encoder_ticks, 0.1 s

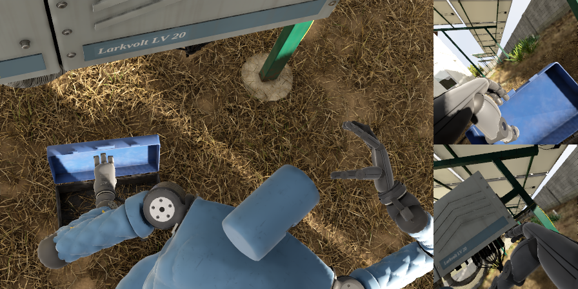R joints 104 39 -20 137 -102 56 -72, 451 -51 1073, -19 98 -11, 92 21 32, 96, tips 17 -13 122, 29 106 123, 6 107 125, -18 107 121. L joints -35 37 2 109 -68 -42 126, 322 505 341, 33 24 -91, -74 -54 -41, 57, tips 17 -10 123, 27 -83 124, 6 -83 124, -16 -83 121. Torso joints 15. Camera -98 202 2145, 36 1 -93, 45 -88 17
3228,2494,1825,3611,886,2687,1229,96,17,-13,122,29,106,123,6,107,125,-18,107,121,1654,2472,2076,3286,1273,1571,3483,57,17,-10,123,27,-83,124,6,-83,124,-16,-83,121,15

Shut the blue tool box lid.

3227,2494,1825,3611,886,2687,1228,96,17,-13,122,29,106,124,6,107,125,-18,107,121,1664,2474,2081,3280,1273,1572,3481,56,17,-10,123,27,-83,124,6,-83,124,-16,-83,121,15
